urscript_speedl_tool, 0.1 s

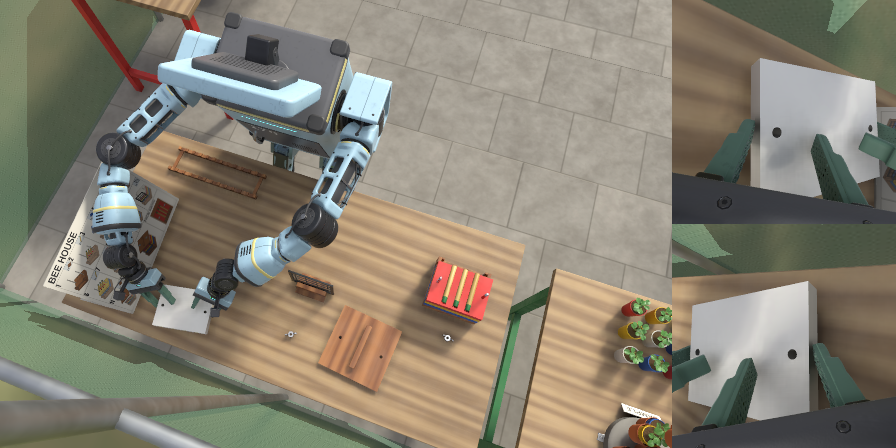R -593 1472 269, 37 79 -49, -92 39 -6, 55. L -461 1474 245, -52 78 -34, -84 -41 36, 55. Base. Camera 1540, -3 94 33, 100 3 0

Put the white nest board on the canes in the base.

speedl(in_tool([0.003, -0.195, -0.024, -0.19, 0.17, 0.31]), a=5) # right
rq_move(132) # right
speedl(in_tool([0.038, -0.097, -0.154, -0.19, -0.13, 0.31]), a=5) # left
rq_move(131) # left
set_base([0.000, 0.000, 0.00])
